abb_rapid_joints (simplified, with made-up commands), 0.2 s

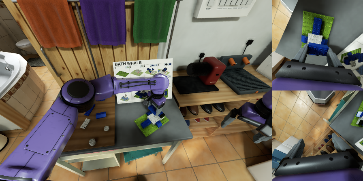R joints 151 96 52 128 43 144 -171, 351 -377 237, 0 0 -100, 50 86 0, 94. L joints 102 -3 69 65 -42 -91 38, 528 -72 103, -1 1 -100, 78 63 0, 62. Torso joints 760. Base. Camera 132 5 639, 71 5 -70, 7 -100 0
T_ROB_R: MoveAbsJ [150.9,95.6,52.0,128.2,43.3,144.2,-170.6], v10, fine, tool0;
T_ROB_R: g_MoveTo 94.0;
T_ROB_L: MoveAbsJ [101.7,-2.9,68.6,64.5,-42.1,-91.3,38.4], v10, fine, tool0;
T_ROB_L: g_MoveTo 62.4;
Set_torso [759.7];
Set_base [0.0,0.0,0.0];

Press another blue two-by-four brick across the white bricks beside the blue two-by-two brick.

T_ROB_R: MoveAbsJ [151.0,95.4,51.8,128.2,43.6,144.0,-170.3], v10, fine, tool0;
T_ROB_L: MoveAbsJ [99.5,-6.5,67.4,61.1,-43.6,-88.7,38.0], v150, fine, tool0;
T_ROB_L: g_MoveTo 52.4;
